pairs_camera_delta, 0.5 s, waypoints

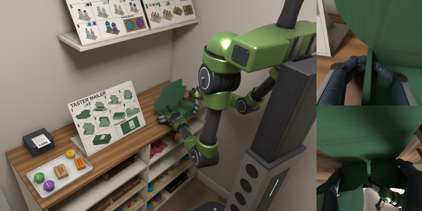R 200 15 1715, -54 84 -2, 70 44 -56, 124, tips 0 -71 146, 12 68 146, -12 72 147. L 15 75 1595, -64 9 76, 68 -39 62, 7, tips 0 11 144, 12 -14 145, -12 -14 146. Base. Camera 1845, 6 -83 -56

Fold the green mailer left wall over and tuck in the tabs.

R: position x=-2 y=+1 z=-2 rotation rx=+0.2 ry=-0.1 rz=+0.0 grip=-17 thumb thumb_x=+0 thumb_y=+27 thumb_z=+4 index index_x=+0 index_y=-28 index_z=+3 middle middle_x=+0 middle_y=-15 middle_z=+4 | L: position x=+12 y=-20 z=-32 rotation rx=-6.9 ry=+4.1 rz=-5.6 grip=+47 thumb thumb_x=+0 thumb_y=+29 thumb_z=+2 index index_x=+0 index_y=-27 index_z=+1 middle middle_x=+0 middle_y=-27 middle_z=+1 | base forward=+1 left=+0 turn_left=+0.0
